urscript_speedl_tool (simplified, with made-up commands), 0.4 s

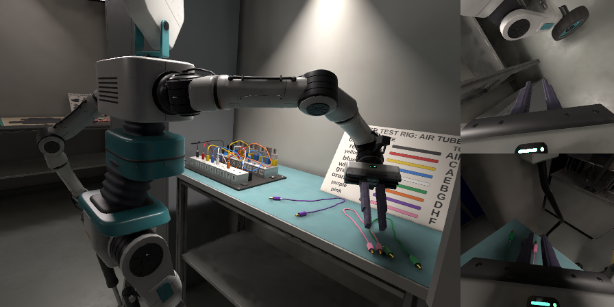R 363 286 601, -20 64 -74, -97 0 26, 20. L -497 694 1165, 49 85 17, -82 52 -23, 30. Base. Camera 1207, 1 21 98, 100 -5 0

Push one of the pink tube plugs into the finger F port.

right: speedl(in_tool([-0.016, 0.001, 0.001, 0.00, 0.00, 0.00]), a=5)
right: rq_move(218)
left: speedl(in_tool([0.000, 0.000, 0.000, 0.00, 0.00, 0.00]), a=5)
left: rq_move(196)
set_base([0.000, 0.000, 0.000])
